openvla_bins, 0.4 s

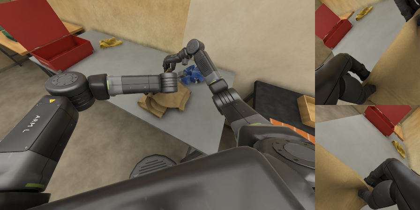R 63 -218 696, -14 51 85, -91 -40 9, 2, tips 21 36 124, 22 55 127, 1 51 126, -12 47 122, -28 49 109. L -29 -73 598, -9 46 88, 60 73 -32, 2, tips 18 -37 124, 22 -55 126, 9 -53 127, -13 -49 122, -27 -49 109. Base. Head -14 54. Camera 596, 0 -56 -83

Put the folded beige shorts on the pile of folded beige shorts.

125 127 130 128 128 128 0 128 128 128 128 128 128 128 128 128 128 128 128 128 128 128 125 127 130 128 128 128 0 128 128 128 128 128 128 128 128 128 128 128 128 128 128 128 128 128 128 128 128
